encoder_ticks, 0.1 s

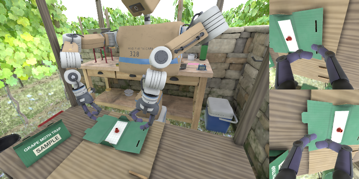R joints 94 17 -111 69 -62 21 54, 463 -157 72, -5 24 -97, -2 97 24, 0, tips 0 0 146, 0 11 108. L joints 103 10 -126 79 -45 22 76, 458 103 84, 1 -24 -97, -3 97 -24, 0, tips 0 0 146, 0 -11 108. Torso joints 545. Base. Camera 849 259 469, -82 -37 -43, -39 92 -6
3121,2245,781,2834,1340,2284,2662,0,0,0,146,0,11,108,3225,2161,617,2942,1539,2301,2917,0,0,0,146,0,-11,108,545,0,0,2048

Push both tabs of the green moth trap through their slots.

3112,2247,763,2807,1340,2301,2630,0,0,1,145,0,12,109,3187,2085,611,2838,1546,2327,2915,0,0,0,146,0,-12,109,546,0,0,2048
